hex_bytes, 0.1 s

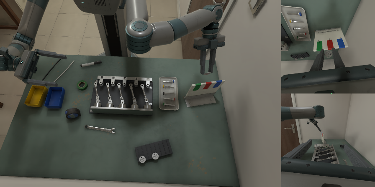R -362 631 432, 99 7 -12, -13 11 -98, 128. L 333 700 478, 11 82 -56, 98 -1 19, 31. Base. Camera 1711, 1 89 45, 100 -1 0

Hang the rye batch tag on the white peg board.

80080180580080080000085C843863800800800C6B800800800
